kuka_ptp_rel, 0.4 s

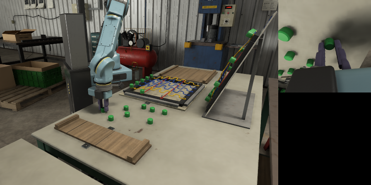R joints 98 54 -22 93 17 45 4, -147 -524 11, 0 0 -100, -51 86 0, 21. Torso joints 545. Base. Camera -365 -1263 375, 43 83 -36, 89 -46 0

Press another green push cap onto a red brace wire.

PTP_REL {A1 -0.54, A2 -1.49, A3 -0.70, A4 0.13, A5 -1.07, A6 1.66, A7 0.09}
GRIP(0.0)
